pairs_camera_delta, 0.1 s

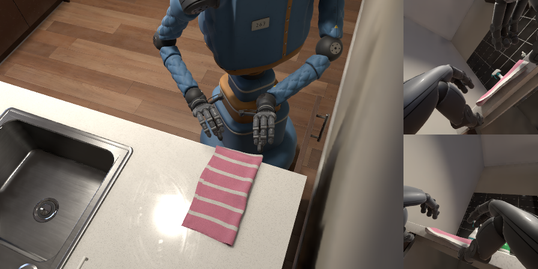R 56 -5 1091, 40 87 -30, -12 -27 -95, 57, tips 16 10 123, 27 84 125, 6 84 125, -16 83 121. L 184 30 1067, -8 94 -34, 18 35 92, 57, tips 16 -10 124, 27 -83 125, 6 -83 124, -16 -83 121. Camera 1817, -8 -56 -82

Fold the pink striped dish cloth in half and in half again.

R: position x=+13 y=+5 z=+7 rotation rx=-3.2 ry=+4.1 rz=+0.6 grip=+1 thumb thumb_x=+1 thumb_y=+0 thumb_z=+0 index index_x=+0 index_y=+0 index_z=+0 middle middle_x=+0 middle_y=+0 middle_z=+0 ring ring_x=+0 ring_y=+0 ring_z=+0 | L: position x=-1 y=+4 z=-3 rotation rx=+0.8 ry=+0.2 rz=+0.4 grip=-1 thumb thumb_x=+0 thumb_y=+0 thumb_z=+0 index index_x=+0 index_y=+0 index_z=+0 ring ring_x=+0 ring_y=+0 ring_z=+0
